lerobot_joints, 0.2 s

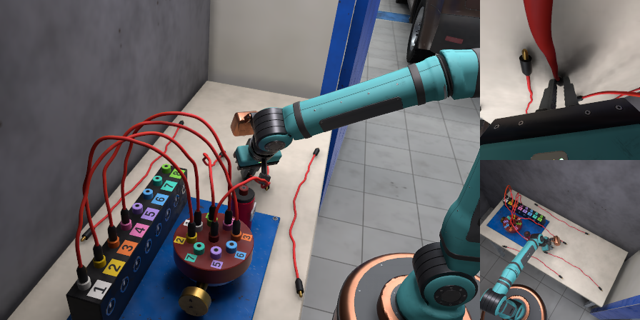R joints 2 -4 122 -32 52 80, 621 -115 21, 21 -43 -88, 90 44 0, 15. Base. Camera 600 834 704, 4 -83 -56, -99 -10 7
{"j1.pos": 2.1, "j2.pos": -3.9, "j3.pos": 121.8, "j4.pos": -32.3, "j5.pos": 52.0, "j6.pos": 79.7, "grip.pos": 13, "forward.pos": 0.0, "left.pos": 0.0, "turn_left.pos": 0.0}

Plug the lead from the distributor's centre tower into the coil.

{"j1.pos": 2.1, "j2.pos": -4.0, "j3.pos": 121.9, "j4.pos": -32.6, "j5.pos": 51.8, "j6.pos": 80.0, "grip.pos": 0, "forward.pos": -0.1, "left.pos": -0.1, "turn_left.pos": 0.0}
